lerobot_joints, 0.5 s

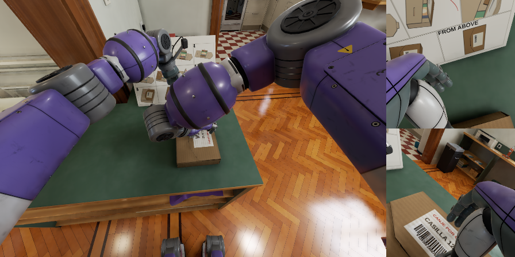R joints 127 3 -121 106 -108 103 -11, 466 -43 75, 20 -11 -97, 44 -88 19, 52, tips 15 13 125, 21 80 125, 4 80 125, -12 81 122. L joints 109 7 -73 38 83 -82 49, 631 7 112, -52 -42 -74, -78 -12 62, 81, tips 15 2 124, 21 -94 126, 4 -95 126, -13 -96 121. Torso joints 402. Base. Camera 171 -4 474, 61 -3 -79, -5 -100 0
{"right_j1.pos": 126.9, "right_j2.pos": 2.9, "right_j3.pos": -121.2, "right_j4.pos": 105.6, "right_j5.pos": -108.3, "right_j6.pos": 103.3, "right_j7.pos": -11.2, "right_grip.pos": 54, "right_thumb_x.pos": 15.0, "right_thumb_y.pos": 13.4, "right_thumb_z.pos": 124.8, "right_index_x.pos": 21.0, "right_index_y.pos": 80.1, "right_index_z.pos": 125.4, "right_middle_x.pos": 4.2, "right_middle_y.pos": 80.2, "right_middle_z.pos": 125.3, "right_ring_x.pos": -12.4, "right_ring_y.pos": 80.7, "right_ring_z.pos": 121.5, "left_j1.pos": 108.6, "left_j2.pos": 7.3, "left_j3.pos": -73.0, "left_j4.pos": 38.0, "left_j5.pos": 83.4, "left_j6.pos": -81.8, "left_j7.pos": 49.1, "left_grip.pos": 85, "left_thumb_x.pos": 15.2, "left_thumb_y.pos": 1.6, "left_thumb_z.pos": 124.4, "left_index_x.pos": 21.3, "left_index_y.pos": -94.5, "left_index_z.pos": 125.7, "left_middle_x.pos": 3.7, "left_middle_y.pos": -95.3, "left_middle_z.pos": 125.6, "left_ring_x.pos": -12.7, "left_ring_y.pos": -95.6, "left_ring_z.pos": 121.2, "t1.pos": 401.6, "forward.pos": 0.0, "left.pos": 0.0, "turn_left.pos": 0.0}

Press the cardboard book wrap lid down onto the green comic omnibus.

{"right_j1.pos": 125.3, "right_j2.pos": 2.9, "right_j3.pos": -122.8, "right_j4.pos": 105.0, "right_j5.pos": -110.0, "right_j6.pos": 102.1, "right_j7.pos": -10.5, "right_grip.pos": 54, "right_thumb_x.pos": 15.2, "right_thumb_y.pos": 12.6, "right_thumb_z.pos": 124.5, "right_index_x.pos": 21.0, "right_index_y.pos": 80.7, "right_index_z.pos": 125.4, "right_middle_x.pos": 4.3, "right_middle_y.pos": 79.4, "right_middle_z.pos": 125.4, "right_ring_x.pos": -12.2, "right_ring_y.pos": 80.6, "right_ring_z.pos": 121.5, "left_j1.pos": 108.5, "left_j2.pos": 8.3, "left_j3.pos": -73.2, "left_j4.pos": 40.2, "left_j5.pos": 82.9, "left_j6.pos": -81.7, "left_j7.pos": 50.3, "left_grip.pos": 85, "left_thumb_x.pos": 14.5, "left_thumb_y.pos": 1.4, "left_thumb_z.pos": 124.2, "left_index_x.pos": 20.8, "left_index_y.pos": -94.1, "left_index_z.pos": 126.1, "left_middle_x.pos": 3.7, "left_middle_y.pos": -95.4, "left_middle_z.pos": 125.6, "left_ring_x.pos": -12.7, "left_ring_y.pos": -95.5, "left_ring_z.pos": 121.3, "t1.pos": 401.3, "forward.pos": -0.1, "left.pos": 0.1, "turn_left.pos": 0.0}
